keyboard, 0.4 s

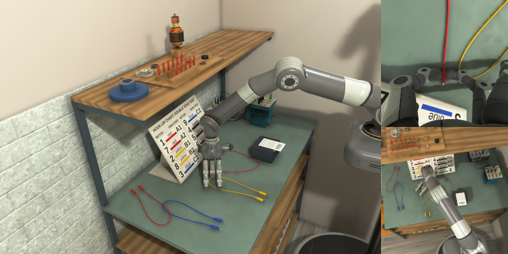R 52 906 1134, 0 100 -5, -4 -5 -100, 7, tips 0 -18 157, 30 124 157, 0 12 160, -30 125 157. Base. Camera 910, -3 49 87, 100 6 0

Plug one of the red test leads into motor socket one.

> x7 thumb 0 11 -6 index 0 -10 7 middle 0 -15 -9 ring 0 -11 8
